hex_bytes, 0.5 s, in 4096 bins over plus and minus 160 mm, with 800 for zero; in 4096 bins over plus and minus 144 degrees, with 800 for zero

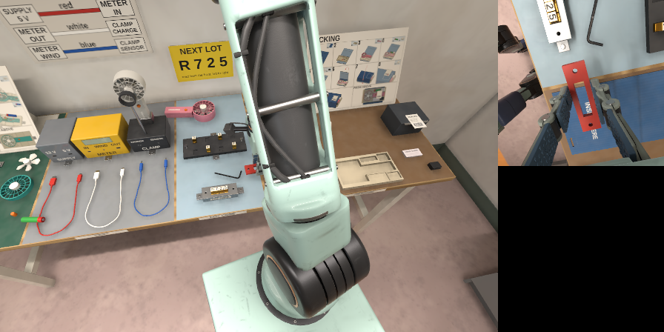R 30 638 433, 0 100 1, -22 -1 98, 31. Base. Camera 754, 0 83 56, 100 0 0

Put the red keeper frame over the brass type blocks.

DA477A92D80080281AFDF800800800
